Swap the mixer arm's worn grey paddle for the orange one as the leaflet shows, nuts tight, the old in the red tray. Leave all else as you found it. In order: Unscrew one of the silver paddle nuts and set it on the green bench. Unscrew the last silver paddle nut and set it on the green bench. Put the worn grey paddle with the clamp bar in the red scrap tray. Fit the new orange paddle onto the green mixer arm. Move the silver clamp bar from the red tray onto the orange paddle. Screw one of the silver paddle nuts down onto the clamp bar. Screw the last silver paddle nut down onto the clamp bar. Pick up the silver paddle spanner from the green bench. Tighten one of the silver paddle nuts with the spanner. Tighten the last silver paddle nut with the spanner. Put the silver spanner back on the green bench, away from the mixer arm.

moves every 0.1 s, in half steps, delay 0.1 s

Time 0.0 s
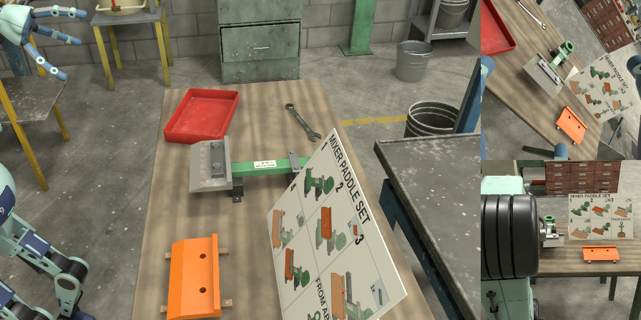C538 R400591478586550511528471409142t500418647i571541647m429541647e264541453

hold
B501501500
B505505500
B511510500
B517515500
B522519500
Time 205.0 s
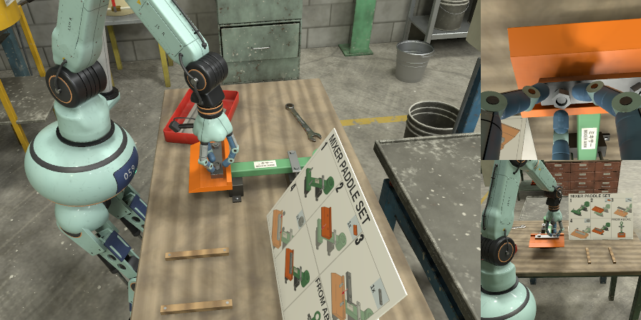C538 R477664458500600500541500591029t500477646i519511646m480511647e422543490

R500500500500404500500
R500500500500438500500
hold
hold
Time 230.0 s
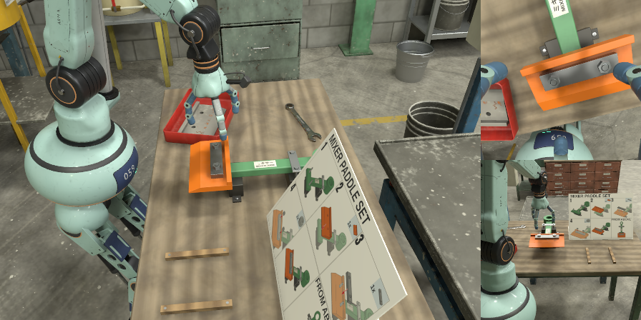C538 R480645477507600500435505424117t500432647i557533647m443533647e406536501

R557494570490426477500t500505500i490494500m510494500
R560496573488424477500t500507500i490494500m510494500
R560496573486424478500t500508500i490494500m510494500
R562498573482424479500t500509500i490494498m510494498
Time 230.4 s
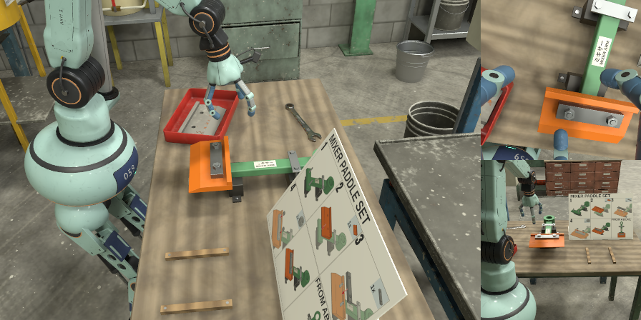C538 R494643494524597500491502400090t500442647i544525647m456525647e406537503

R562502573478424481500t500508500i490494494m510494494
R562508573477424490500t500508500i490494490m510494490
R565516574476424495500t500508500i490494488m510494488
R566524575477424502500t500512494i496498494m504498494
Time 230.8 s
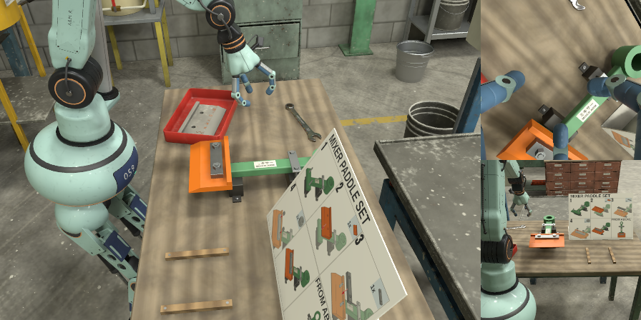C538 R508645510532595499546484413062t500452647i530517637m470517637e416539505

R565532576479424508500t500512491i497498496m503499496
R564538575481424514500t500512488
R563540570482426519500t500510495i496498497m504498497
R564542572484424519500t500510499i487493493m513493493
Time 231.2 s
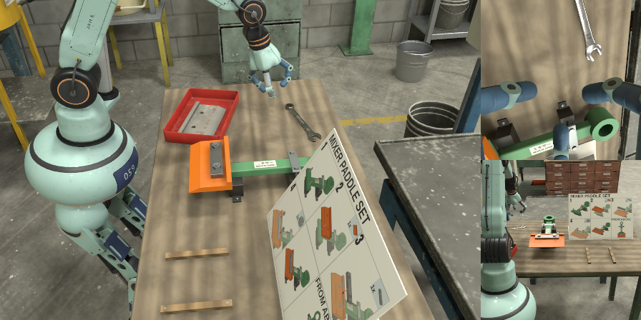C538 R520651524523597500584480449048t500467636i528515633m473516633e430546509

R564544572489424518500t500498501i500501500m499500500
R564544572490422520500t500499497i501501501m498501501
R562546569493426520500t500497497i506504503m494503503
R549554556498442514500t500500497
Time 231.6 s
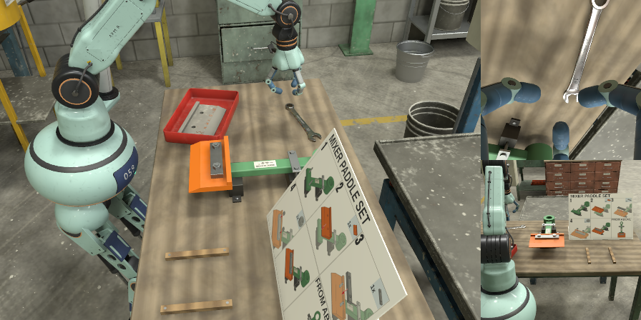C538 R534661539507600499600493504042t500469635i524514632m475514632e450562518

R534562539500458510500m498501501
R516556518501478504500
R505546506
R500524500
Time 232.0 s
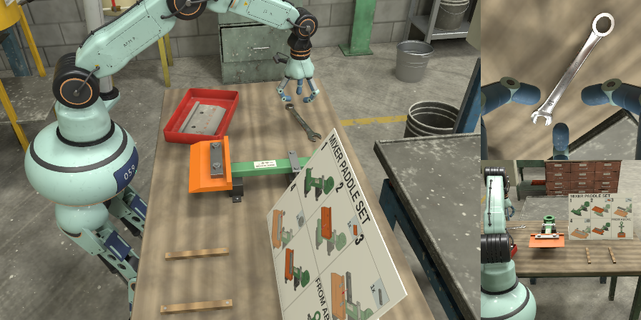C538 R540673546499600500595501530045t500469633i526516632m473515633e462579524

hold
R502500499
hold
R503504500
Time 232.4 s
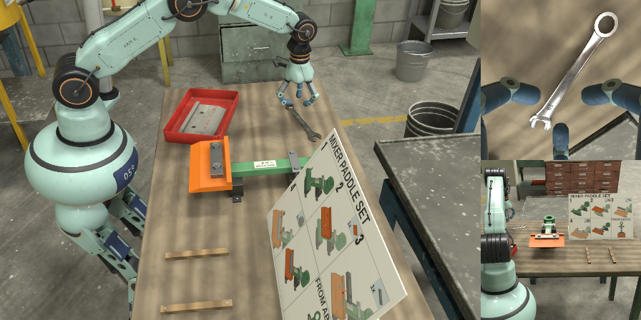C538 R540675546500600500595500530045t500469633i526516633m473515633e463580524

R510520497
R521540494500498500500
R530560493
R530566493500498500500
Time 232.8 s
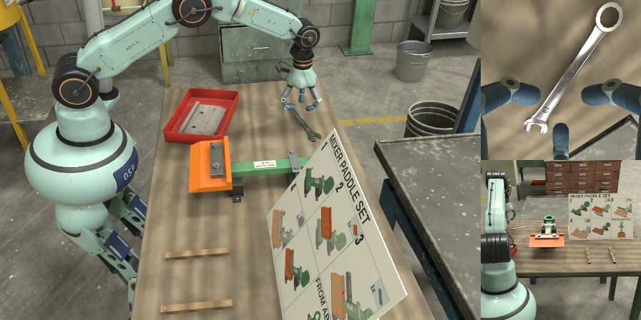C538 R543681545500600500595500531045t500469633i526516633m473515633e465584524

R516562495
R506548498
R500526500
R500510500
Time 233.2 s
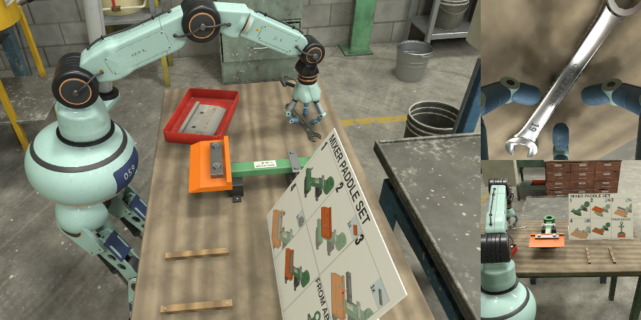C538 R546693545499600500595501531046t500469633i526516633m473515633e470595524

hold
hold
hold
R500504500
R500508500
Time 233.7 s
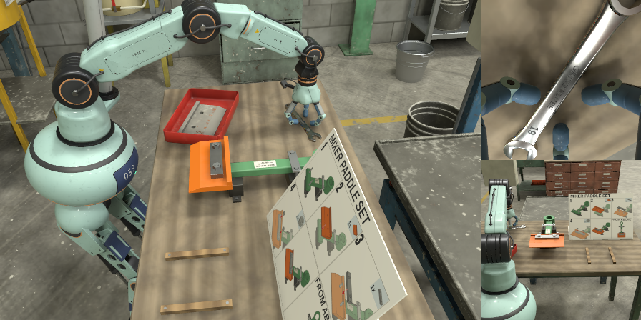C538 R546693545500600500595500531046t500469633i526516633m473515633e470595525

R500512500
R500512500
R500510500
R500500500
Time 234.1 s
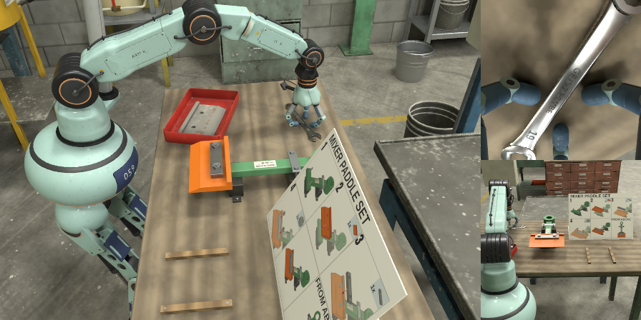C538 R547695545500600500595500531045t500469632i526516632m473515632e471596525

hold
hold
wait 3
R498502501t500508500i492495500m508496500
R497502502t500511500i490494500m510494500
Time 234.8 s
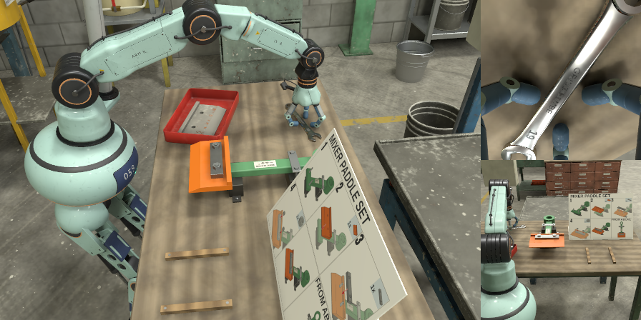C538 R547695545500600500595500531046t500469633i527516633m473515632e471596525

Rt500513500i490494500m510494500
Rt500501499i497498498m503498498
Rt500506495i490494492m509494492
Rt500512490i483489484m517490485
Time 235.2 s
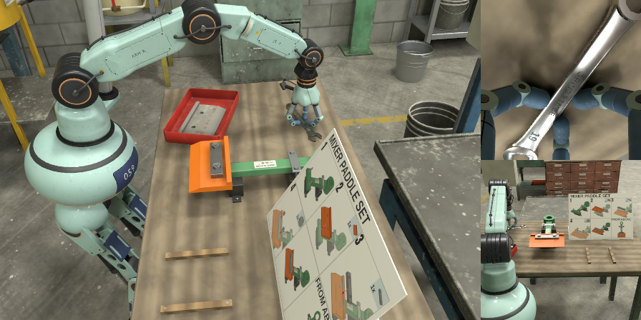C538 R546695545500600500595500531026t500479633i518511633m482511632e470596525

Rt500515490i482489484m517489485
Rt500518490i484487487m517488487
Ri488488491m512489491
Rt500515493i490490493m510490493
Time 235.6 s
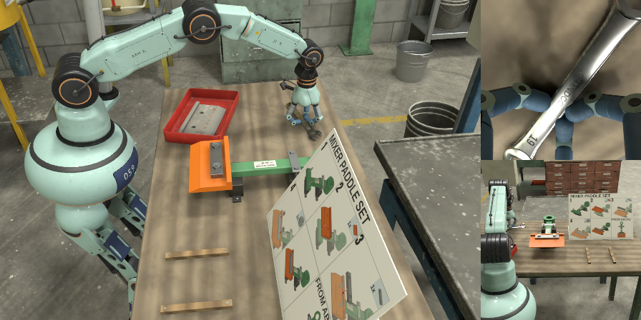C538 R546694545500600500595500531013t500480629i508509625m492509625e470596525

Rt500513493i493491494m508492494
R503502500t500510495i496493496m505493496
R503496500t500508496i499495498m502495498
R500490500t500505498i502497501m498497501
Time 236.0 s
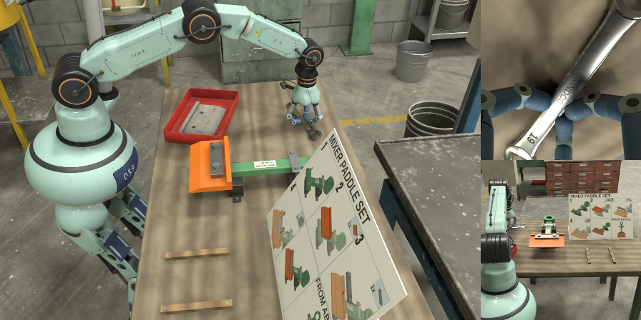C538 R546694545499600500595501531012t500481631i507509627m492508627e470596525

R500482500t500503499i505499503m495500503
R500472500t500502499i506499503m494500503
R500466500
R500476500t500503498
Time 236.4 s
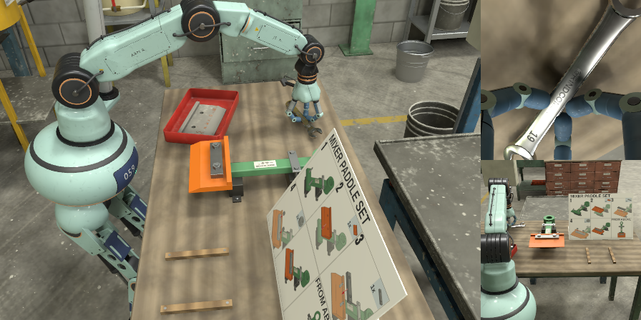C538 R546691545500600500595500531016t500479633i511509630m489509629e470594525

R500490500m499499500
Rt500507497i498497499m503497499
Ri497497499
R500496500t500508496i496496498m504496498
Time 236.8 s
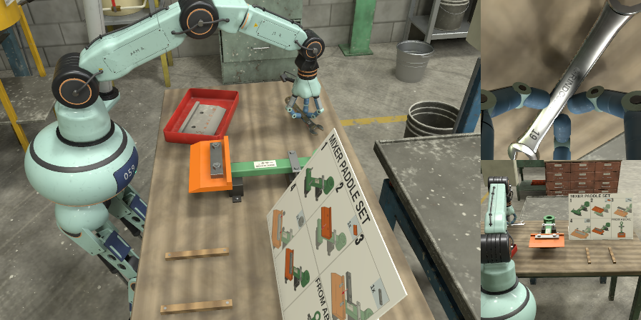C538 R546688545500600500595500531018t500480634i512509630m488509630e469592524

R500476500i496496497
R500452500t500508495i496496497m504495497
R499432498t500509495i495496497m505495497
R495422494500504500500t500509494i495495497m505495497
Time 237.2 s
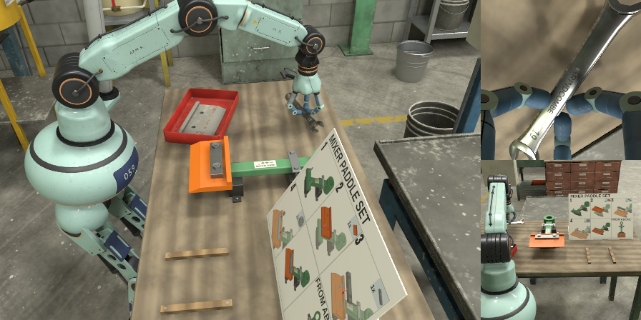C538 R546683545500600500595500531015t500480634i511508630m489508630e468590524

R486428475501518502500t500510494
R475440454502532503500t500508495i499497499m501497499
R466458438504542505500t500507495i501498500m499498500
R462472429503550508500t500505496i502499501m497499501
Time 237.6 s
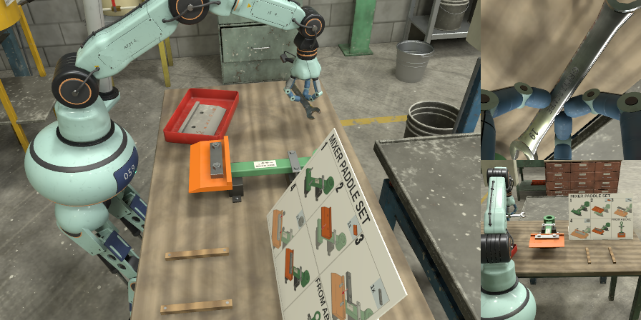C538 R543668540499600501598500519013t500480635i509507629m491508629e463580520

R462480426503552508500i503500502m496499502
R460482423503552508500t500504497i504500502m496500502
R458488424502552509500m496499502
R459496426502552509500t500503497i503499501m497499501
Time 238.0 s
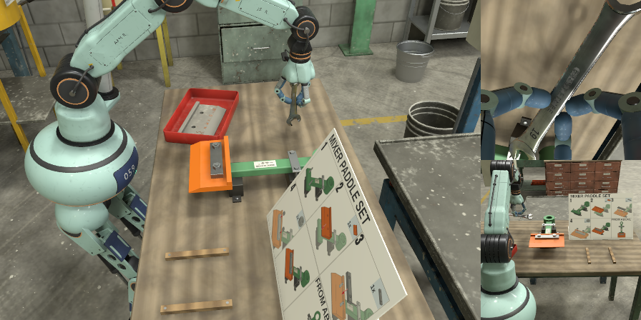C538 R535663524496600505598505481016t500480634i510509630m489509631e457569511

R461500424502552509500t500504497i501498500m499498500
R460500423500552510500t500505496i499497499m501497498
R458502424500552510500t500507496i497496498m503496498
R459502426500550510500t500508495i496496497m504496497
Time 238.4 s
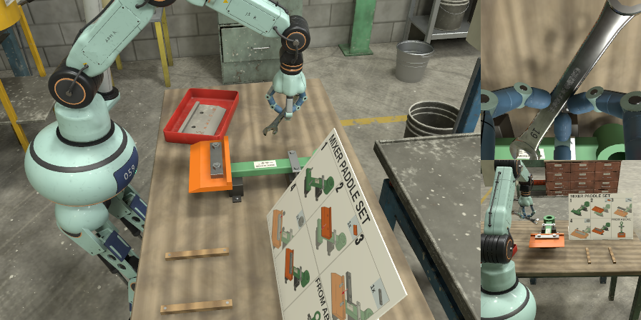C538 R524663506492599509580511441017t500480634i512509631m488509631e451562502

R461502424500552513500m504496497
R460502423500552513500m503496498
R459504426498550511500t500507495i498497498m502497498
R459502426497550512500i499497499m501497499
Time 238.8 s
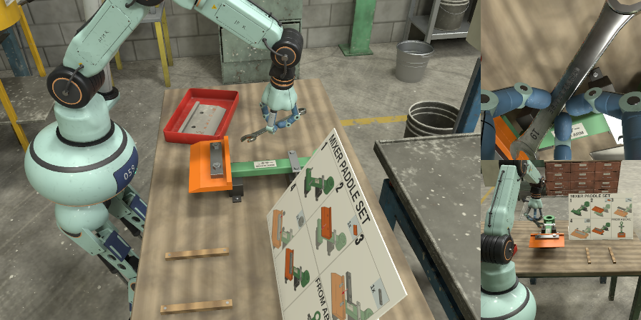C538 R516664492489599512554517418015t500480634i510508630m489509630e448560496

R459502426497550512500t500506496
R462504426497550512500i500498500m500497500
R465508436498544511500
R474514452497532510500
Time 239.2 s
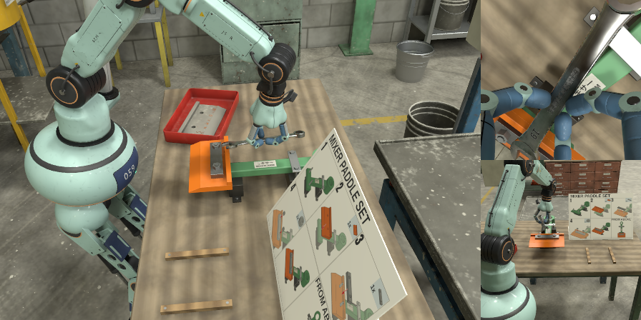C538 R507664476486598516518518403015t500480634i510508630m489509630e445559488

R485524474498518507500t500505496m500498499
R496532491i501498500m499498500
R500528497
R500520500
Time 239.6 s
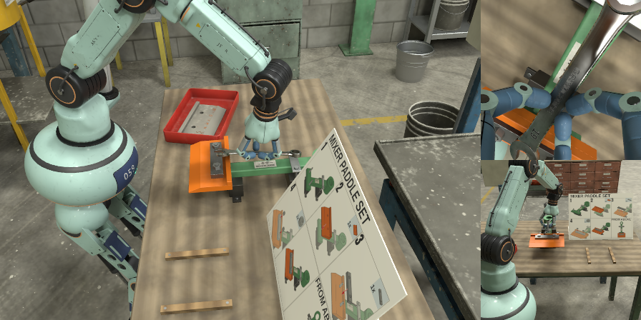C538 R503670469484597517501518402016t500480634i511508630m489509631e447562484

R498508501499500498500
Rt500506497i499497499m501496499
R500502500t500508495i496495496m504494496
Rt500509495i495494496
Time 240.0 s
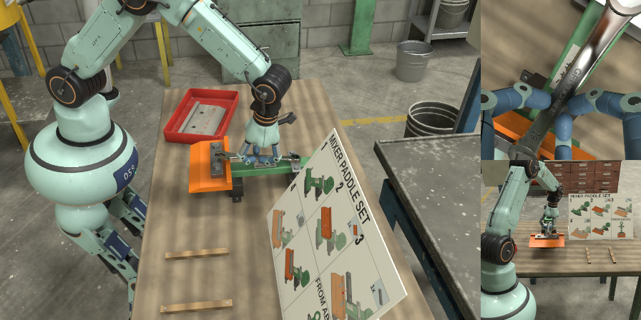C538 R503672469484597517502517402016t500480633i511509631m489510631e447562484

R500500500m504494496
hold
R500500500
hold
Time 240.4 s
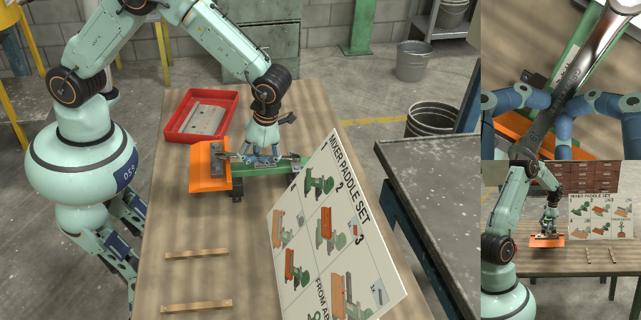C538 R503672469484597517502517402015t500480633i510509630m490509630e447562484

Rt500509495i497495497m503495497
R500502500t500506496i500497498m500497498
Rt500498499i508501501m492501501
Rt500492500i514505503m486505503
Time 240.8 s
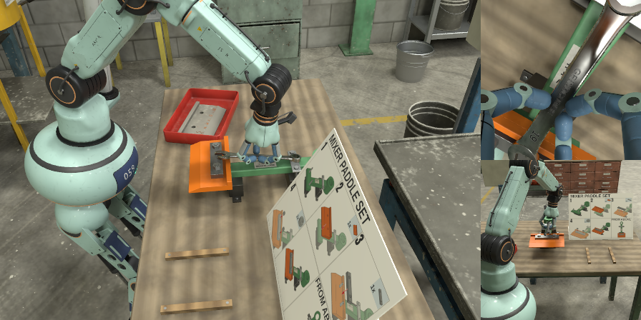C538 R503672469484597517502517402015t500480633i510509630m490509629e447562484

Rt500491500i515506503m485505503
Rt500492500i512506502m488505502
Rt500497500i505503501m495502501
Ri501500500m499501500
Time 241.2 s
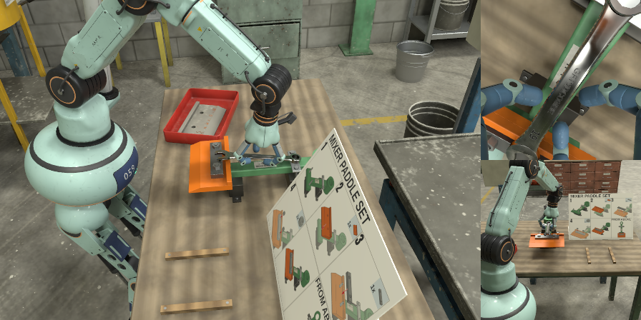C538 R503672469484597517502517401043t500471633i525515633m474514632e447562484

Rm501500500
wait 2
R503502500497498500500
R506504501490498500500
R507506502484496499500
R507506502482494499500
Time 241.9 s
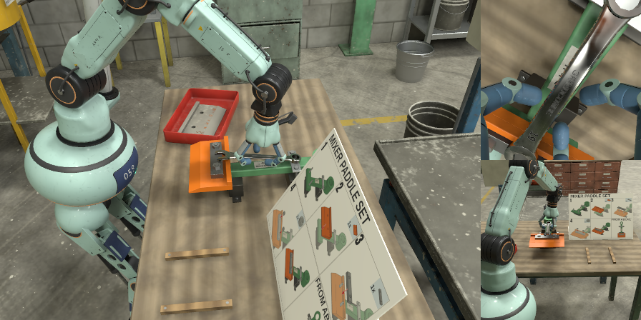C538 R504672469484598513502514401042t500471633i525514633m475515632e447562485

R507506502483494498500
R507504502486496498500
R504502499492498499500
R502500499
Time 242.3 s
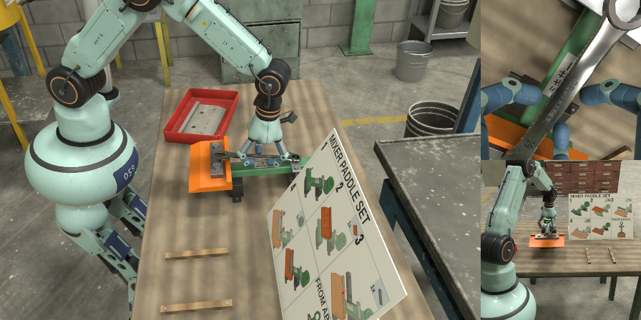C538 R506673469485599500507501400042t500471633i525514633m475515632e448561489

hold
hold
Rt500505500i497498500m503498500
Rt500513500i489494500m510494500
Rm510494500
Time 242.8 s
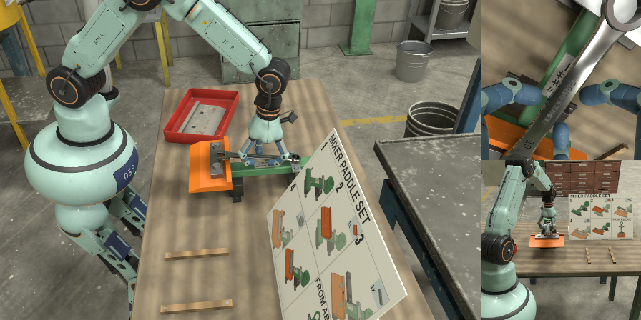C538 R506673469485599500507501400041t500472633i525514633m475514632e447561489

Rt500499499i499500499m501500499
Rt500498497i500499497m500499497
Rt500502496i497497495m503497496
Rt500507497i493495496m507495496
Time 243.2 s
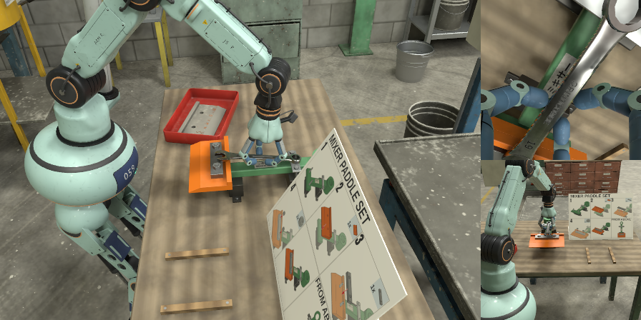C538 R506673469485599500507501400028t500477632i519511631m481511631e447561489

Rt500506498
Rt500506498
Rt500506498i497496499m503496499
hold
